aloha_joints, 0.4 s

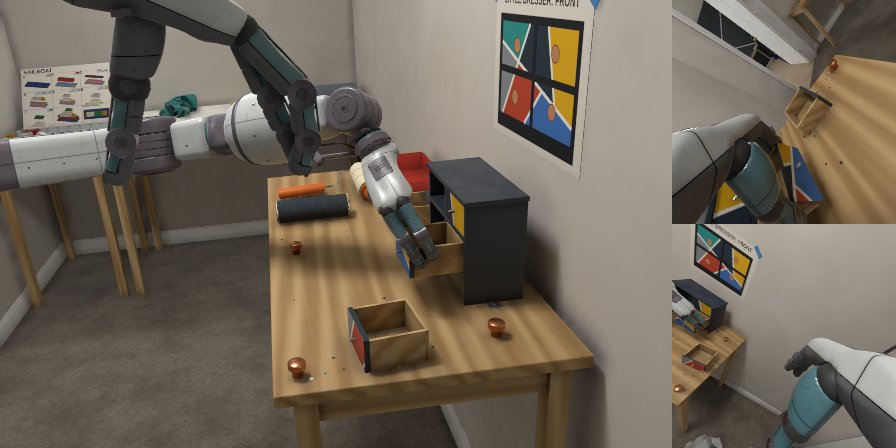R joints 148 57 -72 111 84 -97 52, 687 -249 414, 0 0 -100, 100 0 0, 119, tips 21 -14 152, 30 130 154, 6 130 155. L joints 117 42 -71 73 102 -63 -72, 952 214 106, 42 2 -91, -2 100 1, 94, tips 23 -1 154, 30 -115 155, 6 -116 154. Torso joints 275. Base. Camera 749 -717 536, 7 92 -38, 99 -10 -7
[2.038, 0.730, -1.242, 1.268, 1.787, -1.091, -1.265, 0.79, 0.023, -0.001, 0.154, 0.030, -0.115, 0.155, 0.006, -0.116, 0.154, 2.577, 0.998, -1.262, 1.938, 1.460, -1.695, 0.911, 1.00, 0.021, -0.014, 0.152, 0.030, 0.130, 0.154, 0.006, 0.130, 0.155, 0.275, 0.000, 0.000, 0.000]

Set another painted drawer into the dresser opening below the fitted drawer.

[2.053, 0.680, -1.252, 1.162, 1.808, -1.104, -1.330, 0.66, 0.021, -0.034, 0.153, 0.029, -0.094, 0.156, 0.006, -0.105, 0.154, 2.575, 0.997, -1.263, 1.937, 1.459, -1.694, 0.911, 1.00, 0.021, -0.014, 0.152, 0.030, 0.130, 0.154, 0.006, 0.130, 0.155, 0.276, 0.000, 0.000, 0.000]
